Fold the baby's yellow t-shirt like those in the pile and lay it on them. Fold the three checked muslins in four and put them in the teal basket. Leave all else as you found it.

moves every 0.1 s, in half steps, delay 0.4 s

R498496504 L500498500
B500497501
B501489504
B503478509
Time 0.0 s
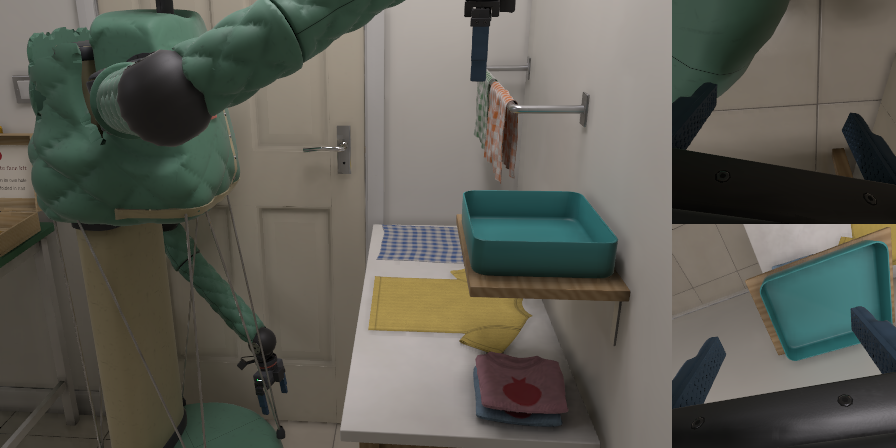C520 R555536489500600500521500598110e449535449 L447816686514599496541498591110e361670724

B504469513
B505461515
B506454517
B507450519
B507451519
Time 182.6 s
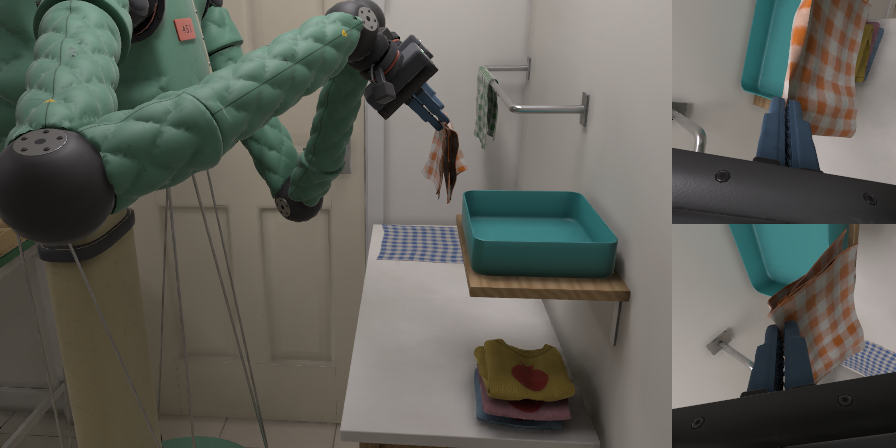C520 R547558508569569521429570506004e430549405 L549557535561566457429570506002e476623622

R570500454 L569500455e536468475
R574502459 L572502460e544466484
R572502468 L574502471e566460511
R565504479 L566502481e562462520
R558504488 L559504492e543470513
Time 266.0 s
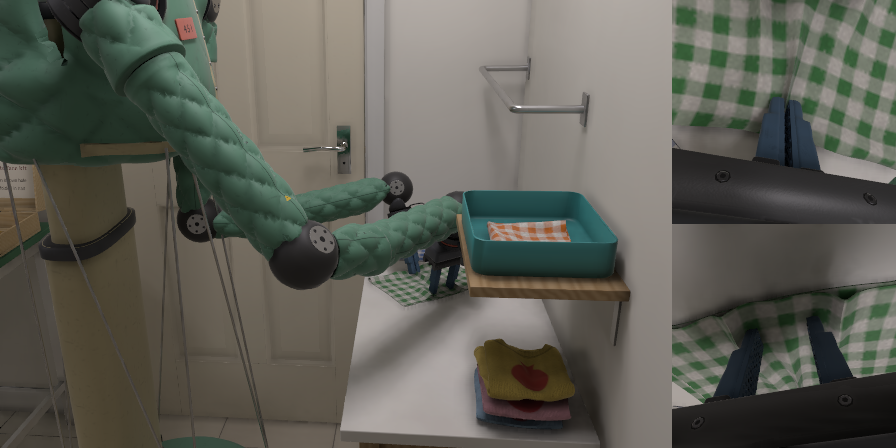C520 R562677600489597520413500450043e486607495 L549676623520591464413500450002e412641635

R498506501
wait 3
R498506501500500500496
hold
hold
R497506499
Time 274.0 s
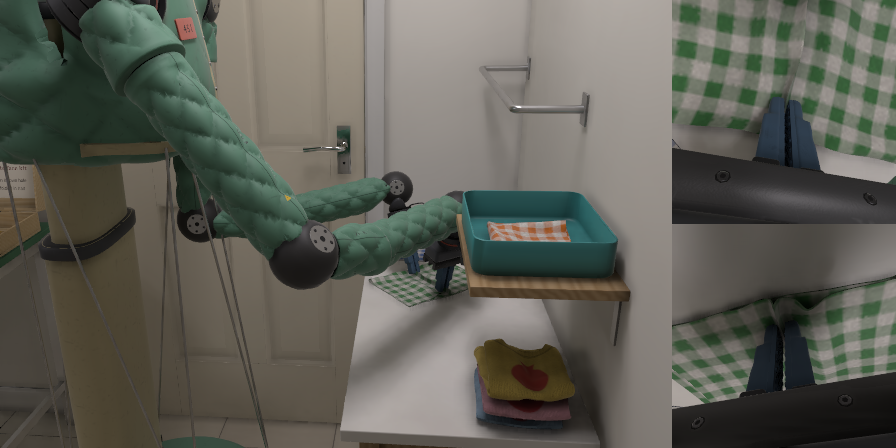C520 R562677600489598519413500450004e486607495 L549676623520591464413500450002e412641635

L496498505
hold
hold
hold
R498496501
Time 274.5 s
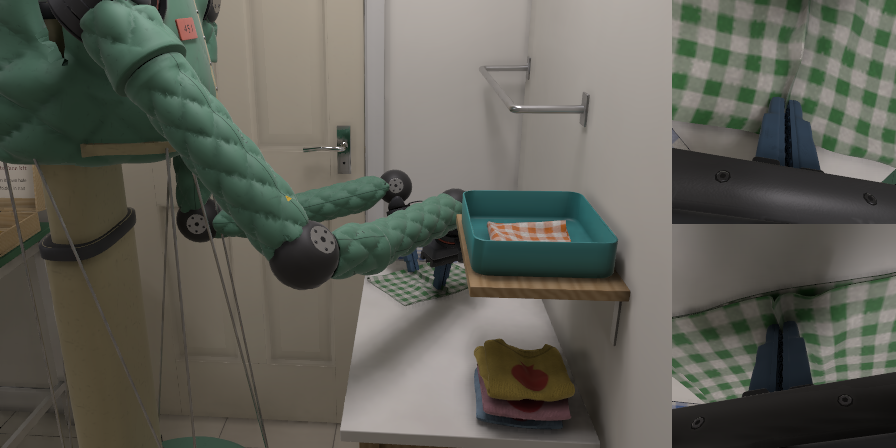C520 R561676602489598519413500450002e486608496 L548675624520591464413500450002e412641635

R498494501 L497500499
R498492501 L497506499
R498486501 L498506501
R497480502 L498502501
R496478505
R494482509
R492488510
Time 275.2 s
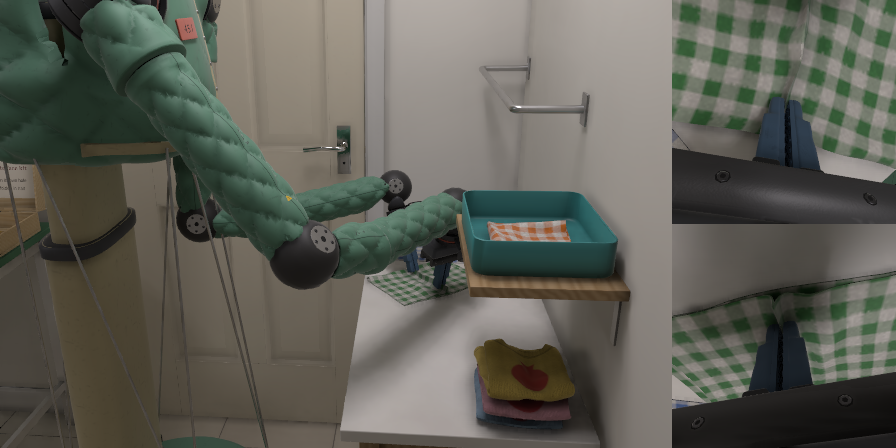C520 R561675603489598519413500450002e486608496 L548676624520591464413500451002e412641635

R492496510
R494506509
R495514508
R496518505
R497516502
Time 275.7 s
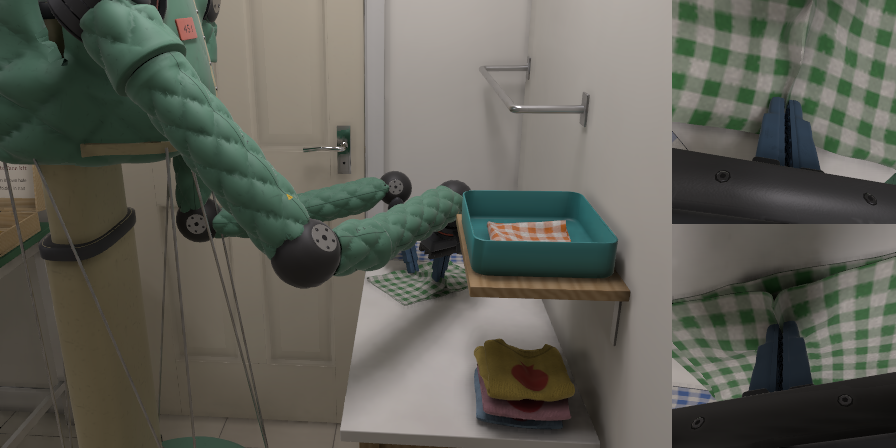C520 R560671604489598519413500450002e486607496 L548676624520591464413500451002e412641635

R498510501500500500540
R498502501
hold
hold
hold
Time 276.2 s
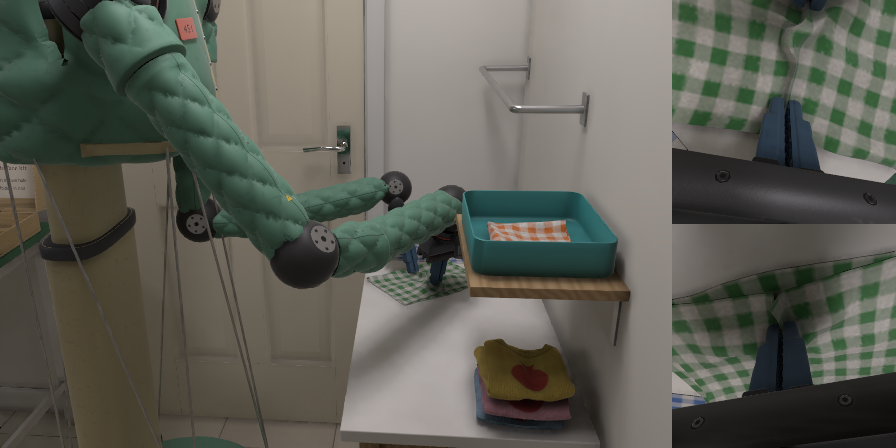C520 R559675605489598519413500450002e486608498 L548676624520591464413500451002e412641635

hold
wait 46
R500488496
R502478492
R508480486
R512490481
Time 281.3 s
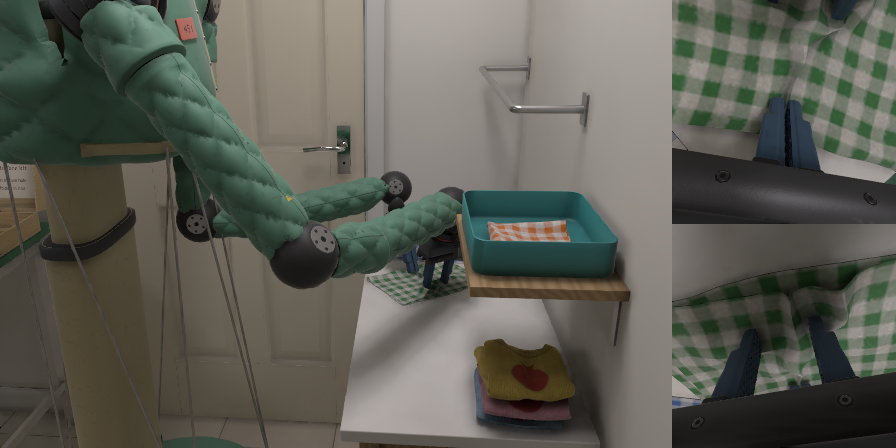C520 R559676605489598519413500450042e486608498 L548676624520591464413500451002e412641635

R514498477
R513500475
R509504480
R506508487
R502512496
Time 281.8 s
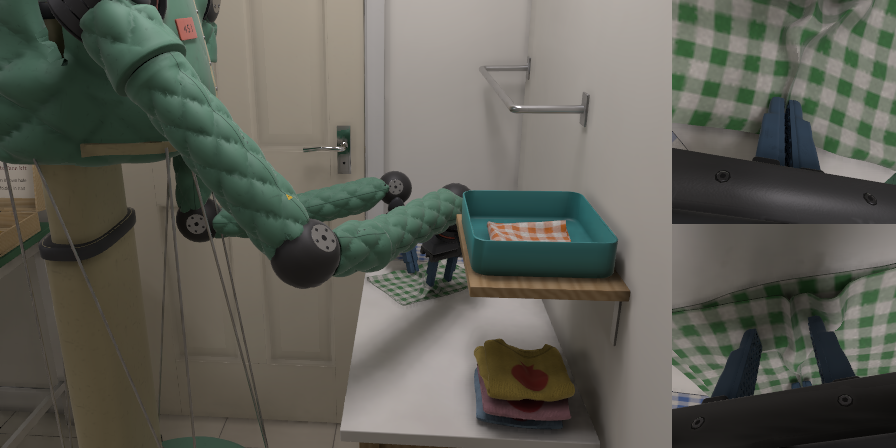C520 R561673602489598519413500450042e486607496 L548676624520591464413500451002e412641635

R501514497
R497510499
R498506501
R498502501
hold
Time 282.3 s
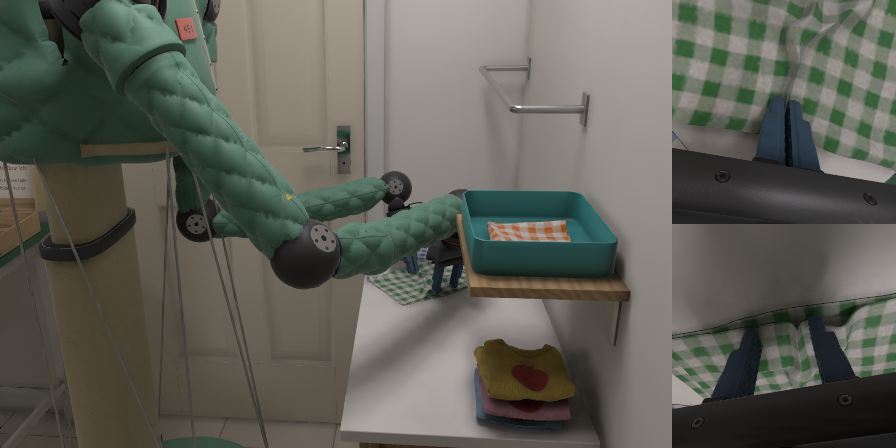C520 R564675599489598519413500450042e486607494 L548676624520591464413500451002e412641635

hold
hold
R498502501500500500495
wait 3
R497502499498500501495
hold
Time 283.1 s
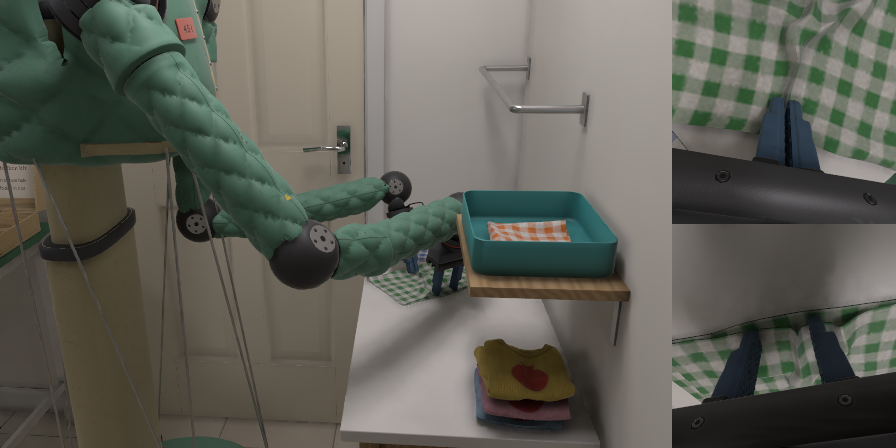C520 R564677598489598519413500450042e486607495 L548676624520591464413500451002e412641635

hold
R497502499500500500495
hold
hold
R497502499500500500496
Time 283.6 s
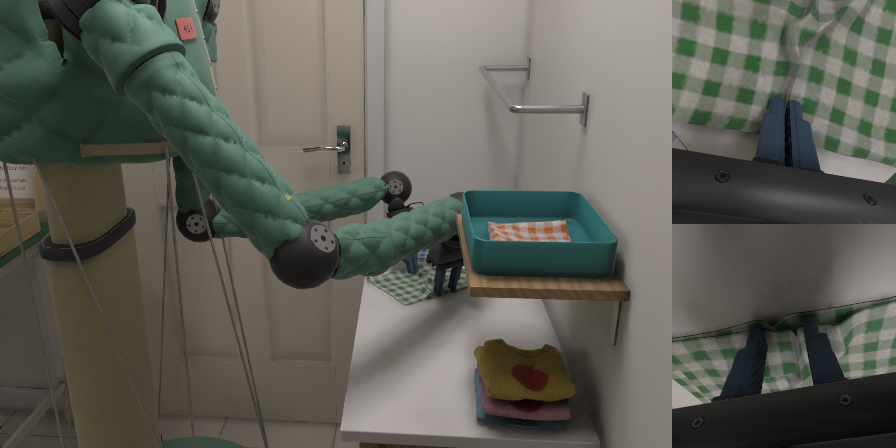C520 R564677599489598519413500450032e486607495 L548676624520591464413500451002e412641635

hold
hold
hold
hold
hold
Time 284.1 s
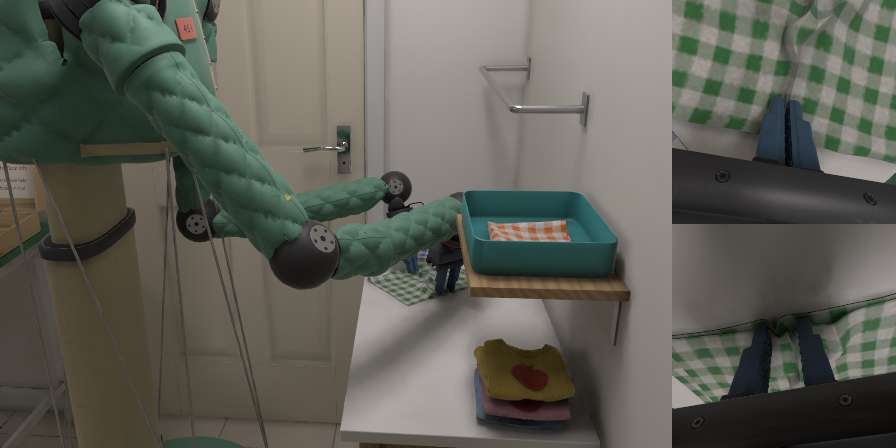C520 R564677599490598519413501450024e486607495 L548676624520591464413500451002e412641635

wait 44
R497502499498500501495
hold
hold
hold
hold
hold
R497502499500500500495
hold
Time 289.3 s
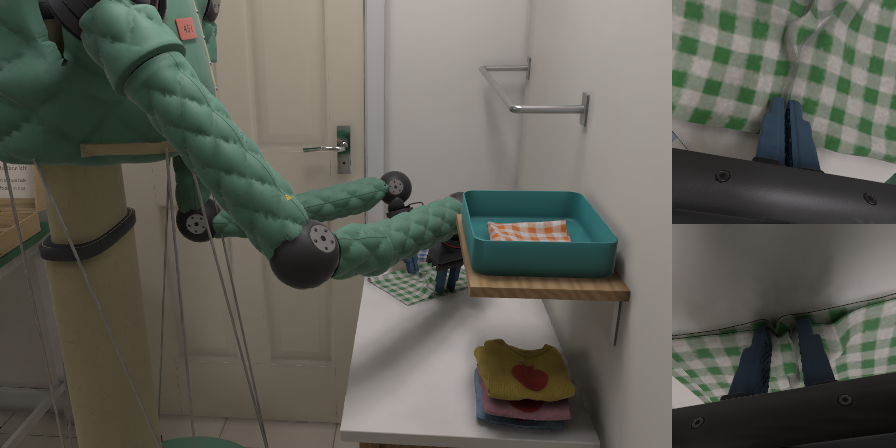C520 R564677599489598519413500450023e486607495 L548676624520591464413500451002e412641635

hold
R497502499498500501496
hold
R497502499500500500497
hold
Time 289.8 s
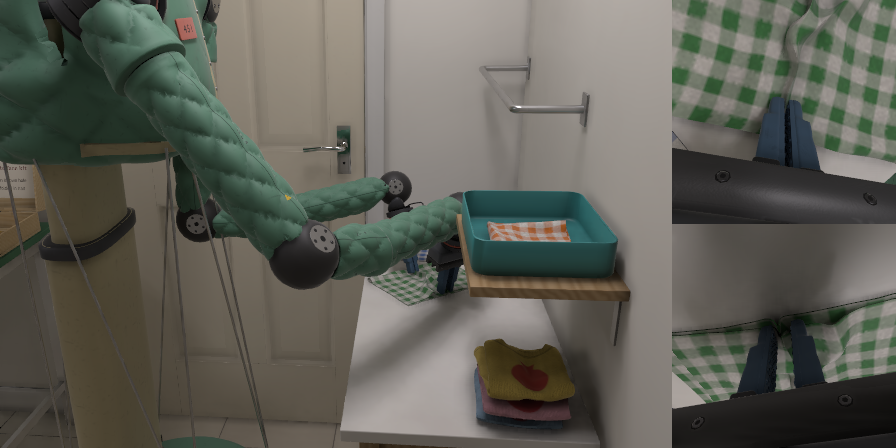C520 R564677599490598519413501450014e486607495 L548676624520591464413500451002e412641635

hold
hold
hold
R498498501 L498498501
R498498501500500500505
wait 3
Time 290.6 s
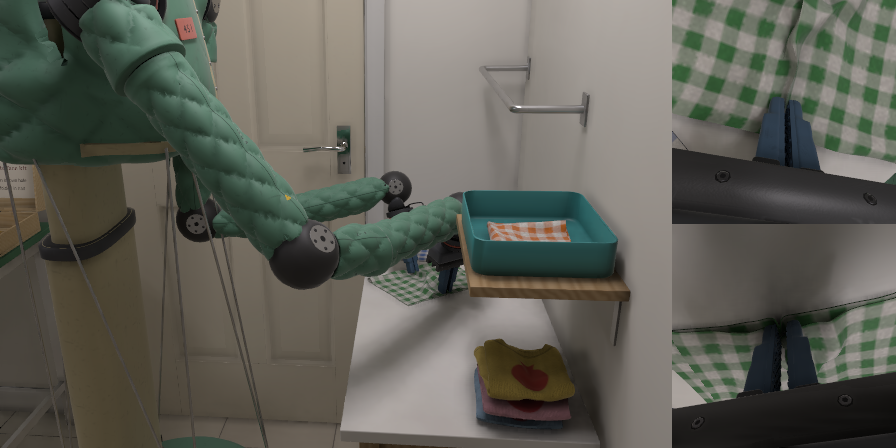C520 R564677599489597520413500450007e486607495 L548676624520591464413500451002e412641635

R497498499500500500497
R497498499500500500494
R498500501500500500494
R498502501
hold
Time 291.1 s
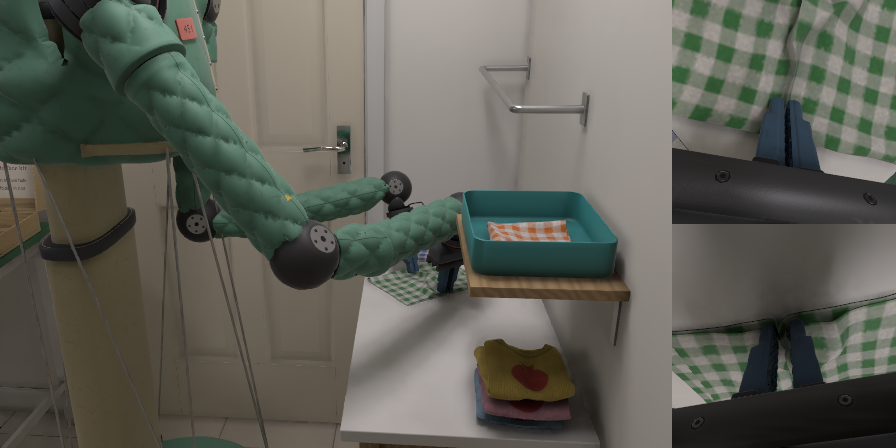C520 R564677599489597520413500450012e486607495 L548676624520591464413500451002e412641635

hold
R498502501499500498490
hold
hold
hold
hold
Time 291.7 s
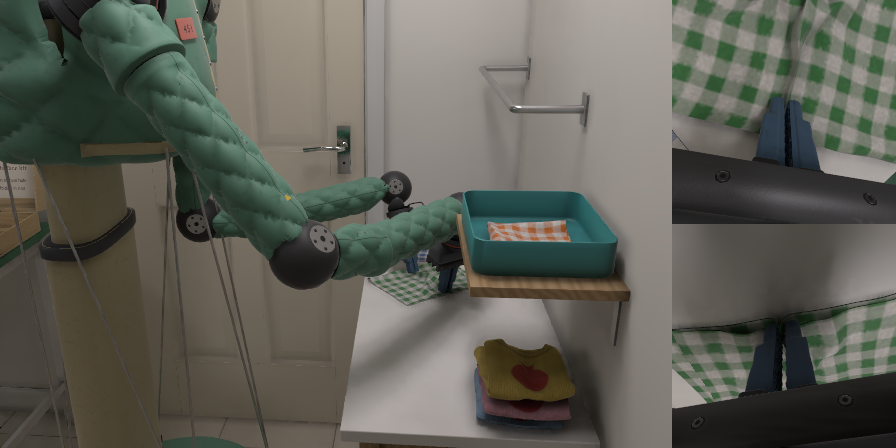C520 R564677599489597520413500450006e486607495 L548676624520591464413500451002e412641635

hold
R497490499 L498488501
R496480500 L497476502
R497472502 L497470502
R496468500501498502500 L495468503
R494464501 L495466503500498500500
R494464501 L492466503
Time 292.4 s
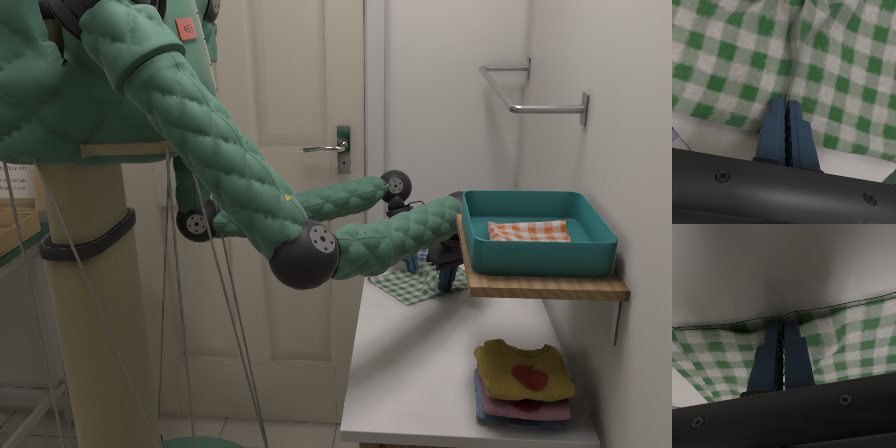C520 R564676598490598519413501450004e486607494 L548675625520591464413500450002e412641635

R492464503 L494462501
R494462501 L495462503
R494458501501498497500 L493458504502500496500
R494456501501498494500 L490458504504500495500e504500507
R492454503501500494500 L490456504504500495500e505502509
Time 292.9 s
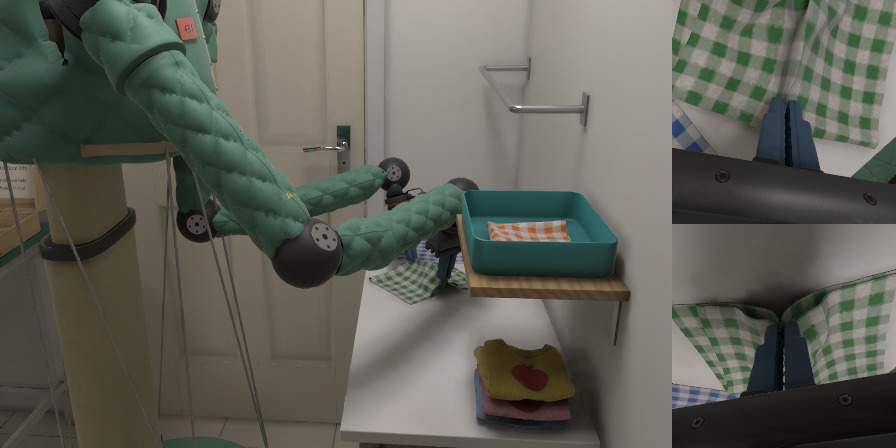C520 R563668599489597520414501450004e487605492 L547667625521591464414500450002e412641634

R490450504504500495500 L491452505504500495500e509502506
R490448504504500495500 L490448504504500495500
R490448504504500495500 L489448502504500495500
R489446505503500493500 L488448503504500495500
R488448503503500493500 L489448505504500495500
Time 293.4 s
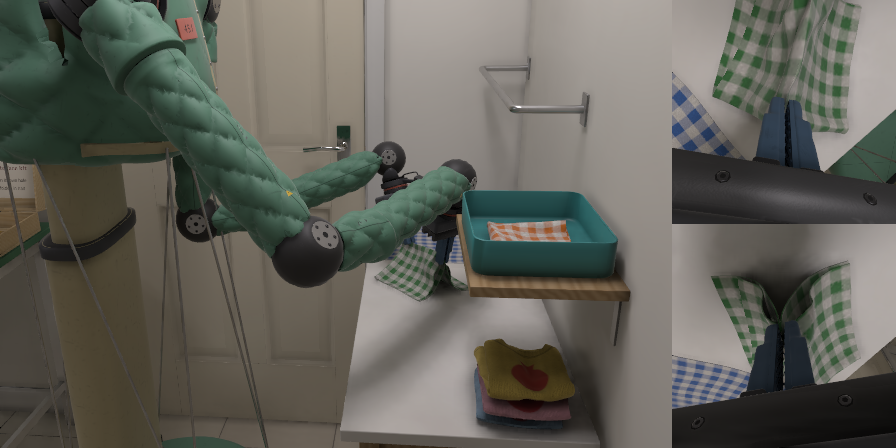C520 R561657599492597521414504449004e488603489 L545656626524591467414504450002e411641635

R485446502505504492500 L488446503506504491500
R484446501507508489500 L488444500509508488500e504502521
R480444494509510485500 L486444497509510485500e501502528
R477444489511512484500 L487444494508512483500
R472444485511512484500 L485444491510514482500
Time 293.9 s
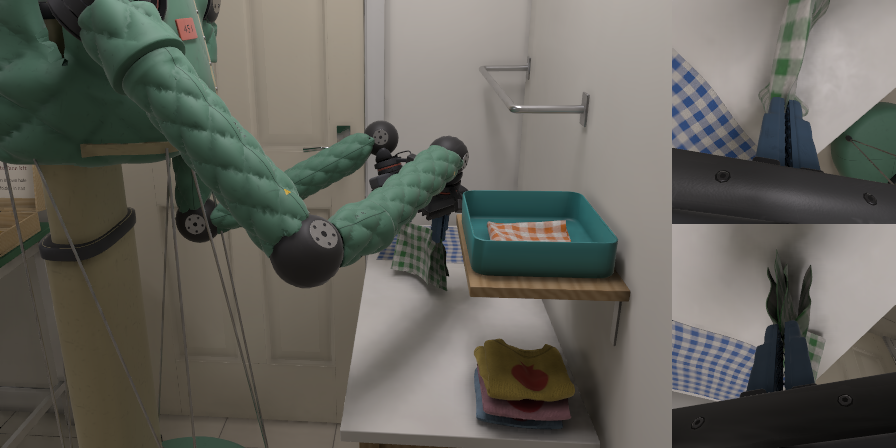C520 R559643600498597524414511450004e488602485 L543642627528591471414510450002e411641635

R470442478510514482500 L485442488510514482500
R467440478512514481500 L485442483511514484500
R466442476511512484500 L486442485509512485500
R479464485506506491500 L489462490505508490500e509502515
R492484495502502496500
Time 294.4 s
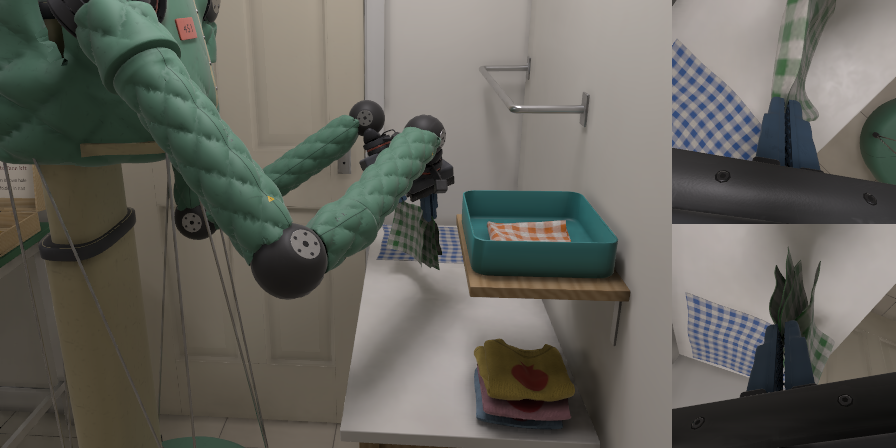C520 R553629597514594532412527460004e481602476 L540628625539589475412527461002e409642641

R499498503
hold
hold
hold
hold
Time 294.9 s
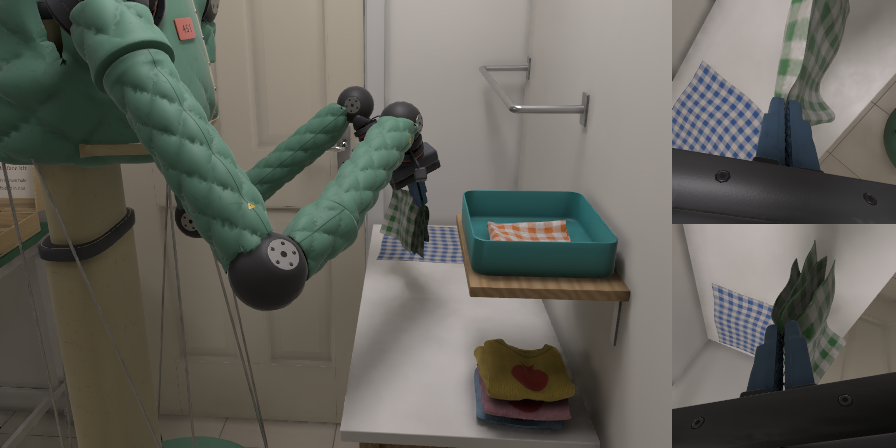C520 R548619593525590537413537468004e475602468 L537619622545586477412537469002e409642645

L497498502
R497498502
hold
hold
hold
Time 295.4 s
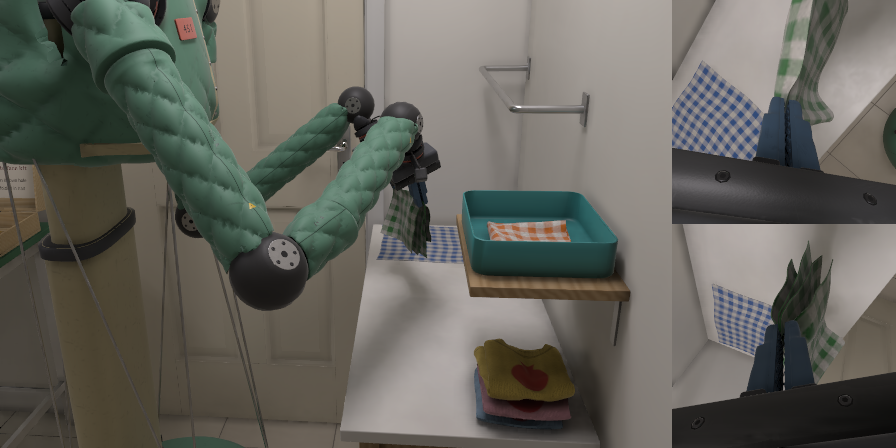C520 R548620593525590536413537468004e475602468 L537619622545586477412537469002e409642644

hold
hold
hold
hold
hold
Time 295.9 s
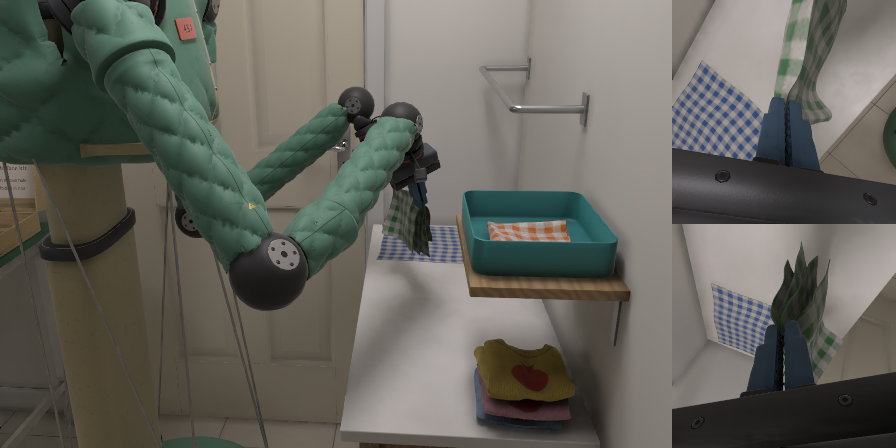C520 R548620593525590536413537468004e475602468 L538619623545586477412537469002e409642644

hold
hold
hold
hold
hold
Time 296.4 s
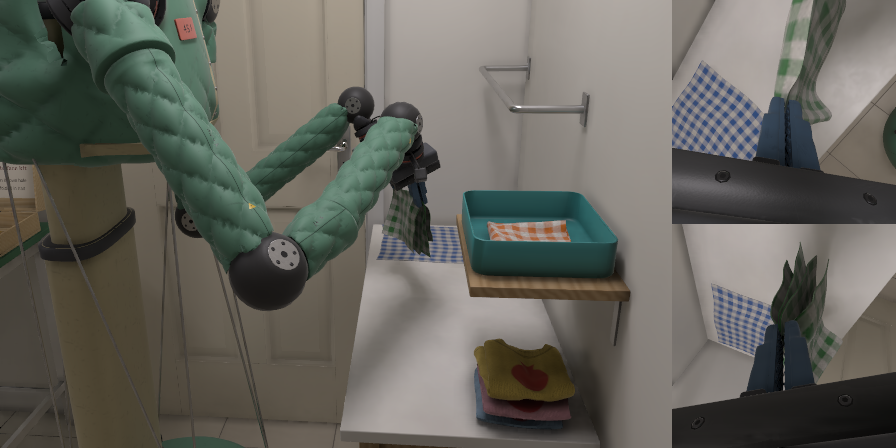C520 R548620593525590536413537468004e475602468 L537619623545586477412537469002e409642644

hold
hold
hold
hold
hold
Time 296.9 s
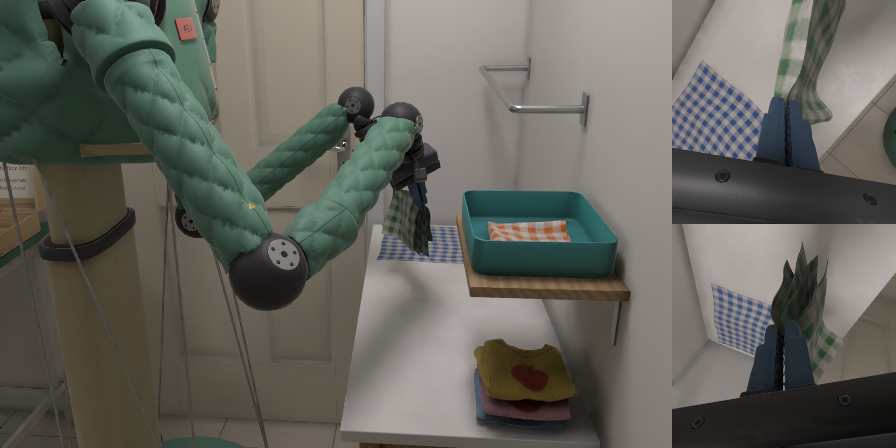C520 R548620593525590536413537468004e475602468 L537619623545586477412537469002e409642644

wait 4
R490466480501508494500 L498466482501506494500
R483436457503514489500 L499436463503510489500
R480424444503516486500 L499422453504514488500e552500494
R482428445503514486500 L500428451504514488500e556500496
R484430444503514486500 L503430449504514488500e559498492
R486432443503516486500 L503432449504514488500e560496487
